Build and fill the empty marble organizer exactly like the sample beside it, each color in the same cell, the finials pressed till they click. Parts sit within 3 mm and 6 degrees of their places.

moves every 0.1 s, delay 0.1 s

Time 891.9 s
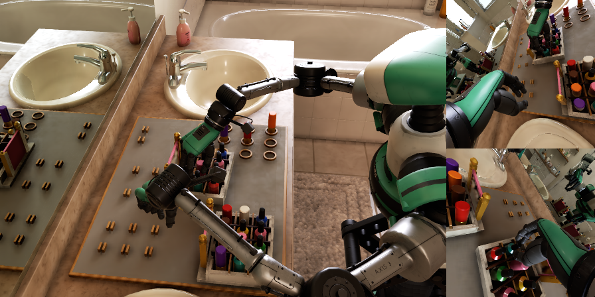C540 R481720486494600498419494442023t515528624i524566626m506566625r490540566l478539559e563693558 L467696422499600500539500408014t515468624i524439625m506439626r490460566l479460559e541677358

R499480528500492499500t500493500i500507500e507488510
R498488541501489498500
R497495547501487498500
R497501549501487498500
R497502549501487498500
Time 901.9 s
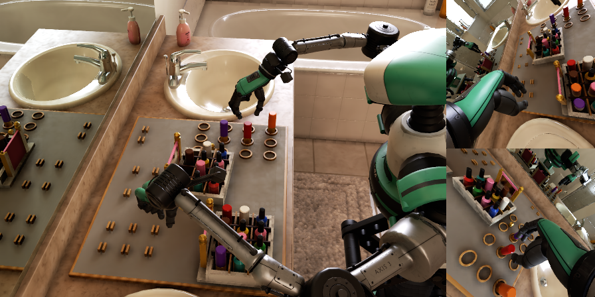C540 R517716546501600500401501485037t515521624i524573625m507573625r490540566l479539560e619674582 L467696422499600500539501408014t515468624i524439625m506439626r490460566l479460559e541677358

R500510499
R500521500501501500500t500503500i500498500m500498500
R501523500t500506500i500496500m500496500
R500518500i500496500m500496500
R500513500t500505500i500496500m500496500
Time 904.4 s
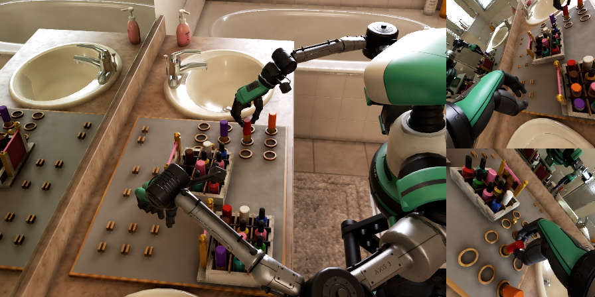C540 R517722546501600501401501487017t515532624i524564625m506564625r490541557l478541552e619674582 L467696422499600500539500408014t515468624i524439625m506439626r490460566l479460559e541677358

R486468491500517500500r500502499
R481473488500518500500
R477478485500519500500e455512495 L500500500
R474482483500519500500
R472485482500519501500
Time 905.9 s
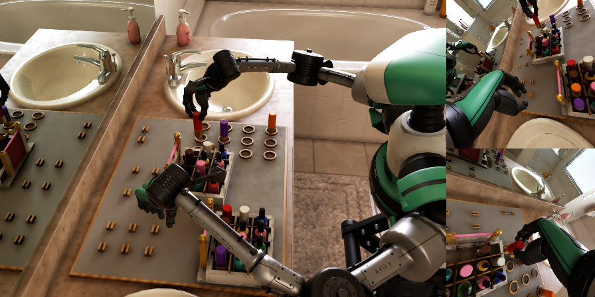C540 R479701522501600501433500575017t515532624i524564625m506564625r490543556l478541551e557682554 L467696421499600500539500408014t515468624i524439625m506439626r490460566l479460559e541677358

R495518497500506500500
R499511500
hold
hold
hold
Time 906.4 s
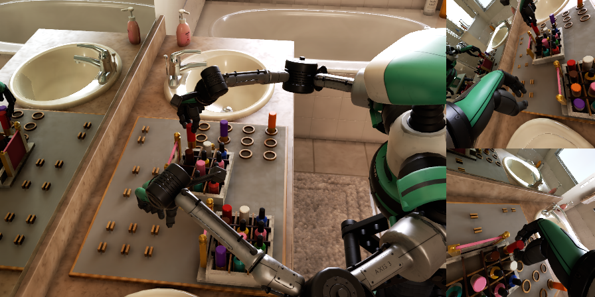C540 R475709520501600501442500582017t515532624i524564625m506564625r490543556l478541551e554685549 L467696422499600500539500408014t515468624i524439625m506439626r490460566l479460559e541677358

hold
hold
R502509500e503501504
R502519499499500500500
R501525500
R500524500
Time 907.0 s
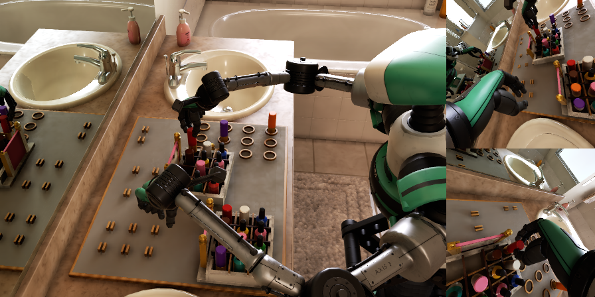C540 R475714519501600500442501582017t515532624i524564625m506564625r490543556l478541551e555685550 L467696422499600500539501408014t515468624i524439625m506439626r490460566l479460559e541677358

R500520500
R501515500
R501510500
R501507500
R500503500
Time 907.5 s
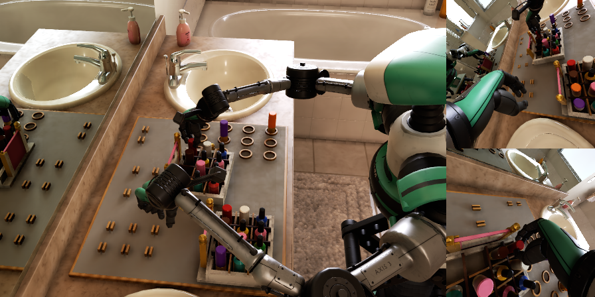C540 R475723519501600500442501582017t515532624i524564625m506564625r490543556l478541551e556690551 L467696422499600500539501408014t515468624i524439625m506439626r490460566l479460559e541677358

R500501500t501511497i498493498m500494498
Rt500504499i499498499m500498499
Rt500499500i500501500m500501500
Rt500499500i501501500m500502500
Rt500499500i500502500m500502500
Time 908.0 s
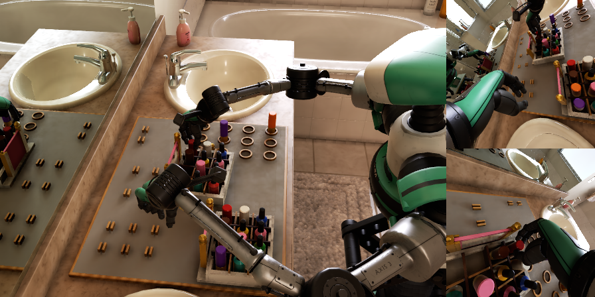C540 R475723519501600500442501582020t515530624i524565625m506565625r490543556l478541551e556691551 L467696422499600500539501408014t515468624i524439625m506439626r490460566l479460559e541677358

Rt500498500i500503500m500502500
Rt500495500i500505500m500504500r500499501l500499501
Rt500495500r500499502l501498503
Ri500502500r500498506l501498505
Rt500498500r500499504
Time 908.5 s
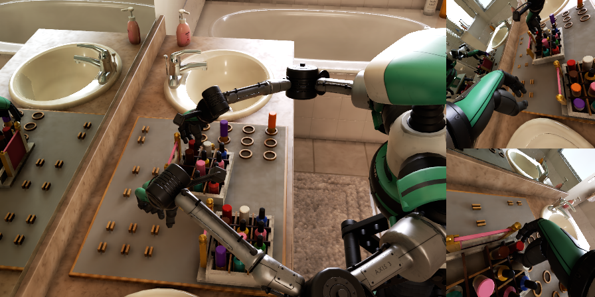C540 R475723519501600500442501582030t515525624i524570625m506570625r490542558l479540553e556691551 L467696422499600500539501408014t515468624i524439625m506439626r490460566l479460559e541677358

Rr500497504
Rr500498504l500500502
hold
Rl500500502
Rr500501501
R500498500r500501501l500500502
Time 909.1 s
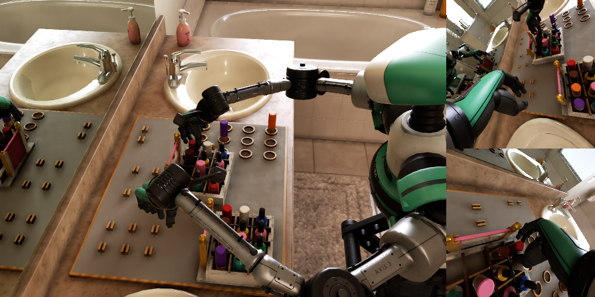C540 R475723519501600500442501582031t514524624i524571625m506570625r490539565l478539558e556691551 L467696422499600500539501408014t515468624i524439625m506439626r490460566l479460559e541677358

R501488500r500501501
R504478502500498500500t501497500i500503500m500503500
R515475509500492500500
R529480518500486500500e527493534
R538488525500482500500e540495543
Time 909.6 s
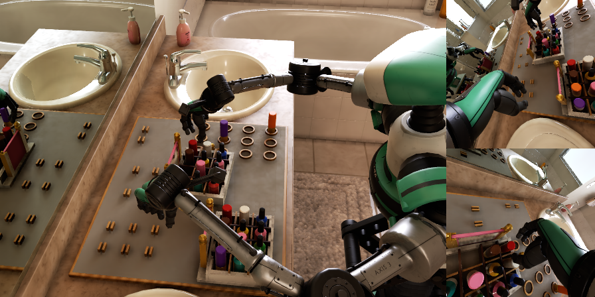C540 R479715522501600500436501577036t515521624i524573625m506573625r490540566l478539560e558688554 L467696421499600500539501408014t515468624i524439625m506439626r490460566l479460559e541677358

R542495527500481500500t500499500
R543500527500481500500
R542501527500482500500
R542502527500482499500
R543502527500481499500
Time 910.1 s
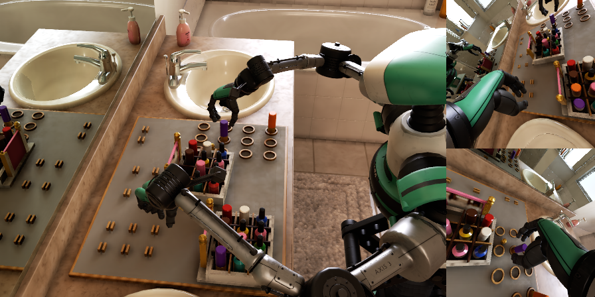C540 R501714536500600500415500552038t515520624i524573625m506573625r490540566l478539560e583686575 L467696422499600500539501408014t515468624i524439625m506439626r490460566l479460559e541677358

R543502527500481499500
R542502527500481500500
R542502527500482500500
R542502527500482500500
R539501525499483500500e563473486
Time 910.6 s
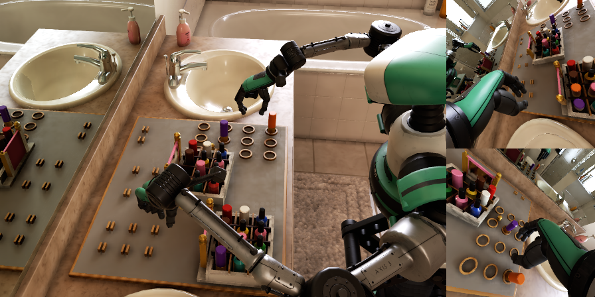C540 R523715550500600501402500520038t515520624i524573625m506573625r490540566l478539560e620673582 L467696422499600500539501408014t515468624i524439625m506439626r490460566l479460559e541677358

R534501523499485499500e550481484
R526501518500489500500
R518502513500492500500
R509500506
hold
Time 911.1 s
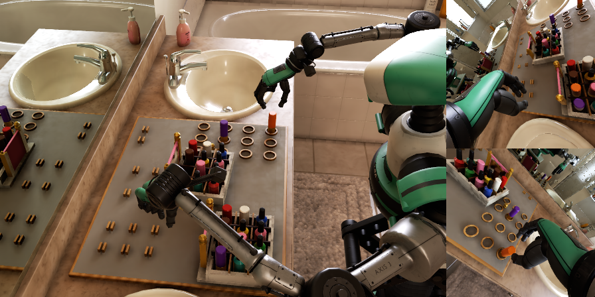C540 R537716559500600500400500499038t515520624i524573625m506573625r490540566l478539560e644663575 L467696422499600500539501408014t515468624i524439625m506439626r490460566l479460559e541677358

hold
hold
R500500501
hold
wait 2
R501511500500499499500
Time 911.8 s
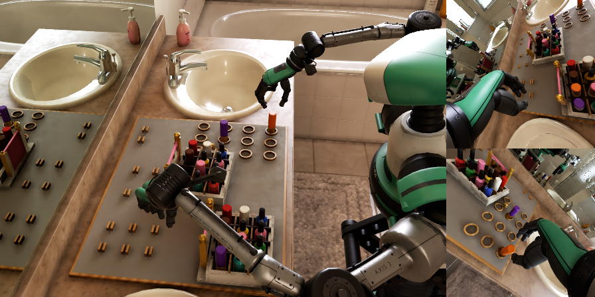C540 R537716560500600500400500499038t515520624i524573625m506573625r490540566l478539560e645662575 L467696422499600500539501408014t515468624i524439625m506439626r490460566l479460559e541677358

R501521500t500502500i500497500m500498500
R500522500t500505500i500495500m500495500
R500518500i500495500
R500512500t500504500i500495500m500495500
R501508500t500503500i500495500m500495500
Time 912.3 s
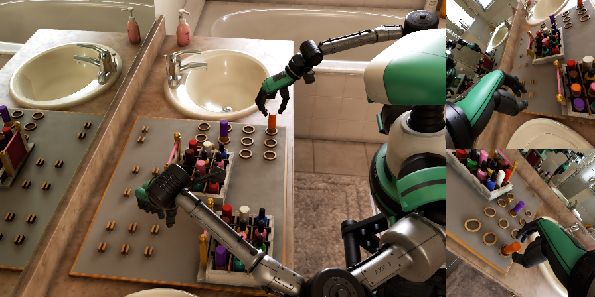C540 R537724560501600500400501498030t515524624i524569625m506569625r490540566l478539560e644662575 L467696422499600500539500408014t515468624i524439625m506439626r490460566l479460559e541677358

R500504500t500503500i500495500m500495500
Rt500504500i500495500m500495500
Rt500504500i500495500m500495500
Rt500499500i499499500m500495500
Rt500506499i499497499m500498499l501500499
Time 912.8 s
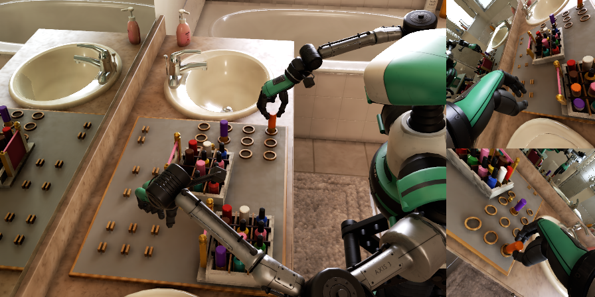C540 R537726560501600500400501498019t515528625i524562626m506562626r490540566l478539560e643662575 L467696422499600500539501408014t515468624i524439625m506439626r490460566l479460559e541677358

Rt501513497i499495498m500497498r500500497l501500497
Rt501514496i499495498
Rm500496498r500500497l501500497
Rt501512497i499492498m500493498r500500497l501501497
Rm500493497r500500497
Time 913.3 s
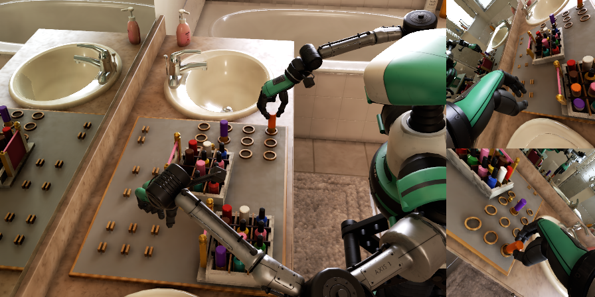C540 R537726560501600500400501498018t515530624i524563625m506562625r490540563l479539557e643662575 L467696422499600500539500408014t515468624i524439625m506439626r490460566l479460559e541677358

Rt501512497r500500497l500500498
Rt501514497r500500497l500500498
hold
hold
R501489500t502514496m499494498r499501498l500501499
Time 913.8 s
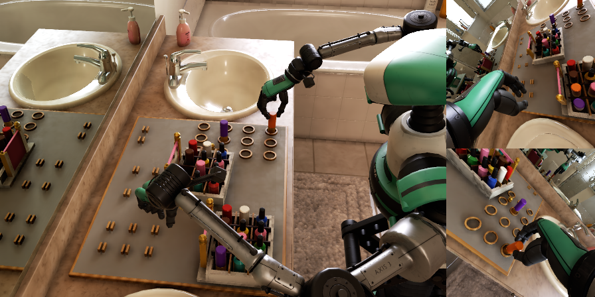C540 R537726560501600500400501498017t515529625i524561626m507561625r491540558l479540553e643662575 L467696422499600500539501408014t515468624i524439625m506439626r490460566l479460559e541677358

R500477499
R498465497500497500500
R494459494500493500500r500502499l500501499
R487456488500490500500
R479460481500488500500t502514496i498492497m500493497
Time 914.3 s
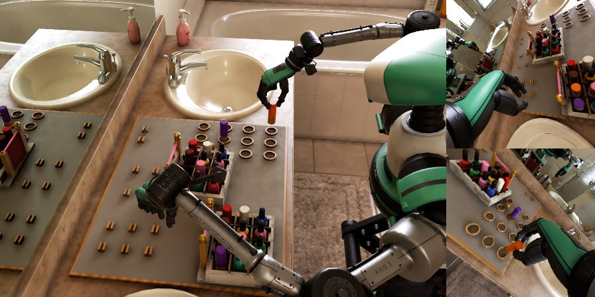C540 R536713558501600500400501493017t515529624i524562626m506561625r490541557l478541552e643662575 L467696422499600500539501408014t515468624i524439625m506439626r490460566l479460559e541677358

R471469473500487500500
R466480468500487500500t502516495i498491497
R463489465500488500500t502517494i498490497m500492496
R462494464500488500500m500492497
R461497464500488500500t502517495e438522498
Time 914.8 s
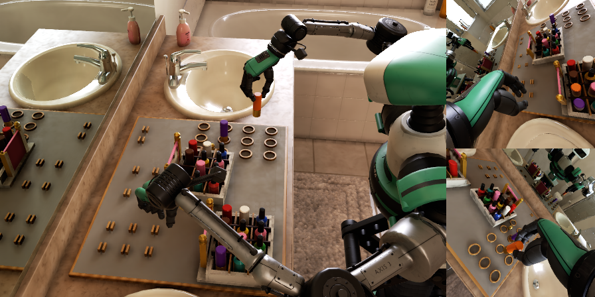C540 R521699544501600501404501471017t515529624i524562625m506561625r490543556l478542551e619672582 L467696422499600500539500408014t515468624i524439625m506439626r490460566l479460559e541677358

R461497464500487500500
R462497463500487501500
R462499463500488501500
R462498463500488501500
R462498463500487500500
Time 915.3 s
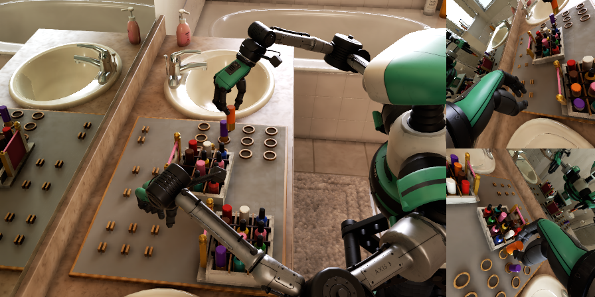C540 R501698525501600501413502450017t515529624i524562625m507561625r490543556l478542551e588682577 L467696422499600500539500408014t515468624i524439625m506439626r490460566l479460559e541677358

R462498464500487501500
R462499464500488501500
R462503464500488501500e462497467
R464509466500488501500e467497467
R471517473500489501500
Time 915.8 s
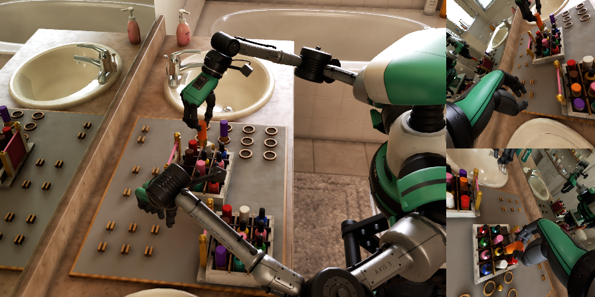C540 R481698506502600501427502432017t515529624i524562625m507561625r490543556l478542551e563683561 L467696422499600500539500408014t515468624i524439625m506439626r490460566l479460559e541677358

R480523481499491501500
R489523491499495501500
R496518498
R500510500
hold
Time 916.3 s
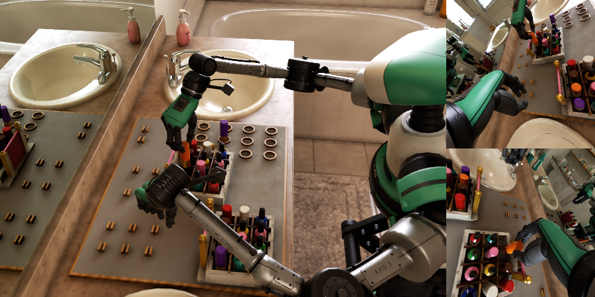C540 R471708497501600501437501423017t515529624i524562625m507561625r490543556l478542551e556686552 L467696422499600500539500408014t515468624i524439625m506439626r490460566l479460559e541677358

hold
hold
R500500501
hold
hold
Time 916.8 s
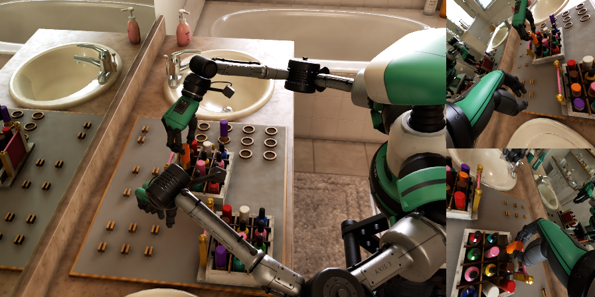C540 R471709497501600501436501423017t515529624i524562625m507561625r490543556l478542551e556686552 L467696422499600500539501408014t515468624i524439625m506439626r490460566l479460559e541677358

hold
R500508501
R500518502
R500524502
R500524501
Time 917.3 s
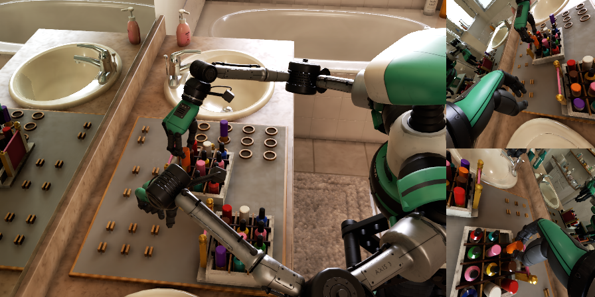C540 R471714498501600501436501423017t515529624i524562625m507561625r490543556l478542551e557688552 L467696422499600500539501408014t515468624i524439625m506439626r490460566l479460559e541677358

R500520500
R501515500
R500509500500500501500
R500506500
R500504500
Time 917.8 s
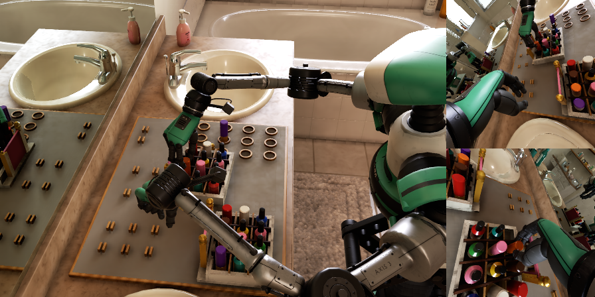C540 R471723498500600501436501423017t515529624i524562625m507561625r490543556l478542551e558692553 L467696422499600500539501408014t515468624i524439625m506439626r490460566l479460559e541677358

Rt501513496i499493498m499494497
Rt500505499i500498499m500498499
R501500500t500499500i500501500m500501500
Rt500499500i500501500
Rt500498500i500502500m500502500
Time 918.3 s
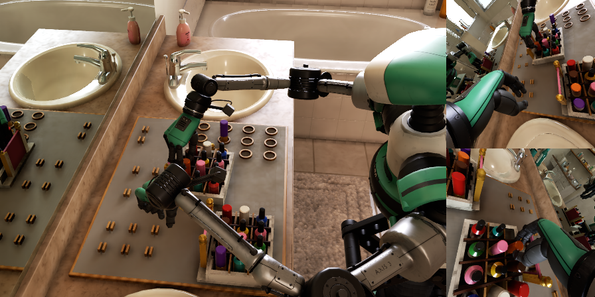C540 R471723498500600501436500423020t515528624i524563626m506562625r490543556l478542551e559693553 L467696422499600500539501408014t515468624i524439625m506439626r490460566l479460559e541677358

Rt500498500i500502500m500503500
Rt500495500i499507500m500508500r500499501l500499501
Rr500499504
Rt500498500l501498505
Rr500499507l501499504
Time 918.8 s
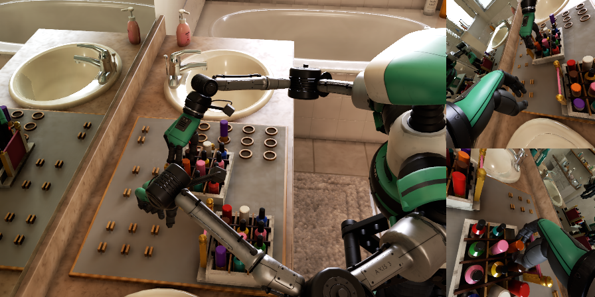C540 R471724498500600501436501423031t515523624i524570626m506568625r490541559l478541552e559693553 L467696422499600500539501408014t515468624i524439625m506439626r490460566l479460559e541677358

Rm500503500r500499505
Rr500499504l500500502
Rm500504501r500500502
Rl500500502
Rr500500501
R499498500l500500502
R499487500
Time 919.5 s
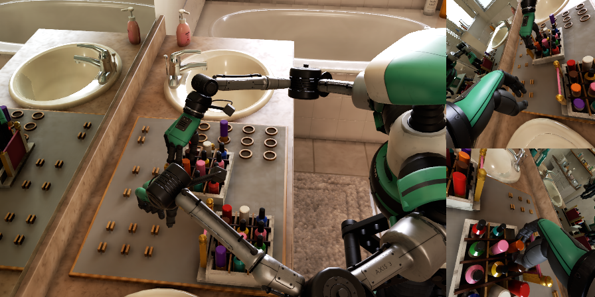C540 R472724498500600501437500423032t515523624i523570626m507570625r490540566l478540558e559693553 L467696422499600500539501408014t515468624i524439625m506439626r490460566l479460559e541677358

R501476503t500498500i500503500m499506500
R508470515t500497500e505486511
R516474529500501499500m500501500e514488520
R523483540500502499500t500499500m500498500e524494527
R526494546500502500500e531499530
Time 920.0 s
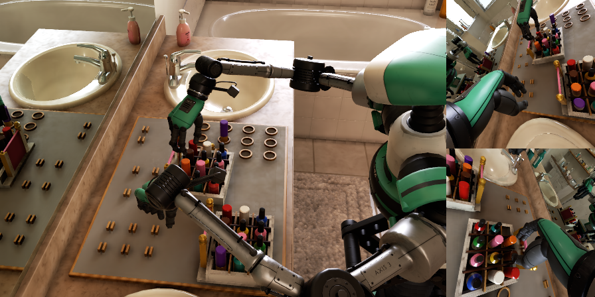C540 R475712506500600501436501423038t515520624i524573626m506575626r490540566l478540559e561688557 L467696421499600500539501408014t515468624i524439625m506439626r490460566l479460559e541677358

R527502549500502500500m500499500
R527506549500502499500
R527506548500502499500
R526506548500502499500
R524506544
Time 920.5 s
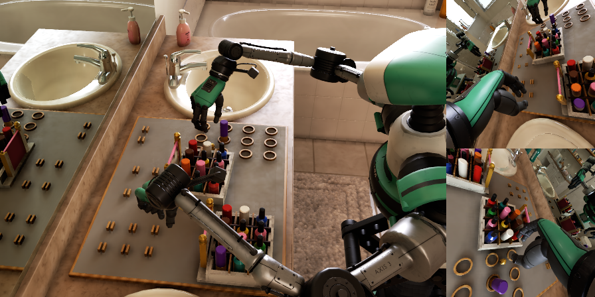C540 R489713531500600500433500426038t515520624i524573626m506573625r490540566l478540559e579689572 L467696422499600500539501408014t515468624i524439625m506439626r490460566l479460559e541677358

R521505538500501499500
R516504529
R511502520500501500500
R505501510
R502500503
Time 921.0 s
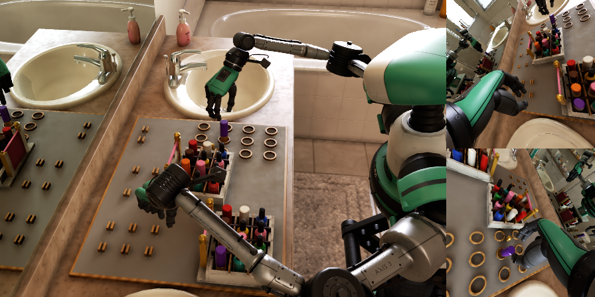C540 R498716548500600500431500427038t515520624i524573626m506573625r490540566l478540559e592687578 L467696422499600500539501408014t515468624i524439625m506439626r490460566l479460559e541677358

hold
hold
hold
R500510500
R500520500501501499500t500503500i500496500m500497500
R500523500t500505500i500494500m500495500
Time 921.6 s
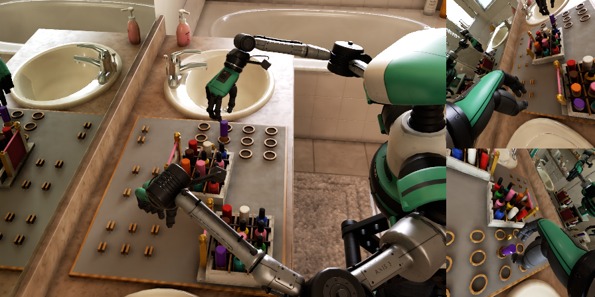C540 R498719548501600500431501428038t515520624i524573626m506573625r490540566l478540559e593687578 L467696422499600500539501408014t515468624i524439625m506439626r490460566l479460559e541677358

R500518500500500500500i500494500m500495500e503500501
R501513501t500504500i500494500m500495500
R500508501t500504500i500494500m500495500
Rt500504500i500494500m500495500
Rt500504500i500494500m500495500
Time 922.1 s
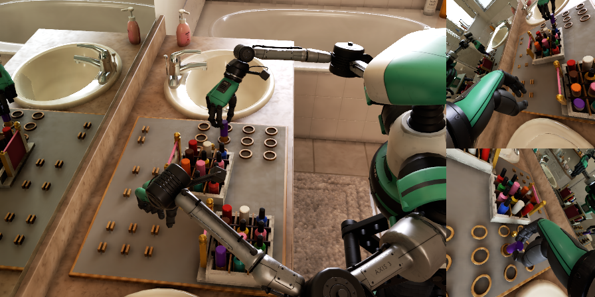C540 R498726548501600501431501428022t515527624i524563626m506565626r490540566l478540559e595688579 L467696422499600500539501408014t515468624i524439625m506439626r490460566l479460559e541677358

Rt500499500i500499500m500495500
Rm500497500
Rt501508498i499495498m500498498r500500499l501500500
R501500500t501516496i499491497m500496497r500500497l501500498
Ri499492498
